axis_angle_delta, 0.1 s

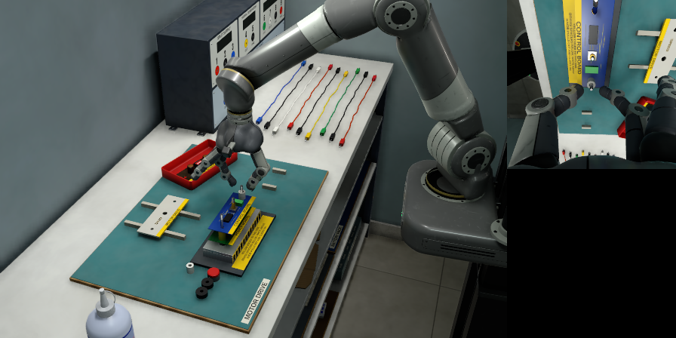R 568 58 157, 0 0 -100, 99 -10 0, 27, tips 0 -26 176, 30 116 164, 0 24 179, -30 116 164. Base. Camera 207 1214 992, 23 -80 -55, -96 -27 -1

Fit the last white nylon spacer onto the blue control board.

position: 0.9 2.4 1.9; rotation: -0.44 0.89 -0.09 0.2; gripper: 2.8; thumb: 0.0 0.0 0.0; index: 0.0 0.8 -0.7; middle: 0.0 0.0 -0.1; ring: 0.0 0.7 -0.6
base: 0.0 0.0 0.0
